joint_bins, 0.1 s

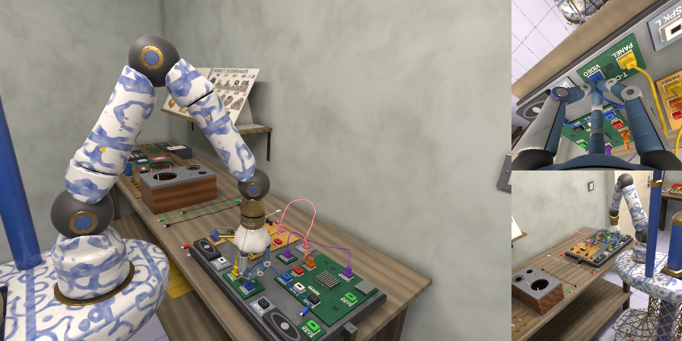R joints 8 23 -18 127 15 32 -64, 384 -144 91, -1 1 -100, 90 44 0, 2, tips 0 -9 147, 10 3 147, -6 4 146. Torso joints 564. Base. Camera 17 -637 588, 57 75 -33, 80 -60 2

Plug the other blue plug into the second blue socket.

129 129 129 127 129 127 127 0 128 129 128 128 128 128 128 128 128 128 128 128 128
